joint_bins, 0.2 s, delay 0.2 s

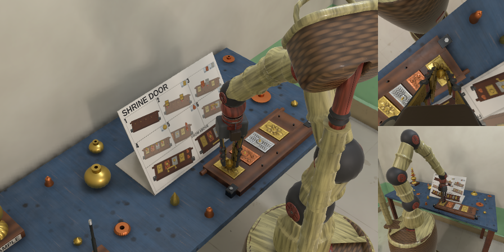R joints 27 -14 37 118 0 40 -162, 356 -167 60, -1 0 -100, 71 70 0, 24. Torso joints 94. Base. Camera -198 1003 1422, 38 -62 -69, -85 -52 1

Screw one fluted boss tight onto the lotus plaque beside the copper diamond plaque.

128 129 129 128 128 127 131 27 128 128 128 128
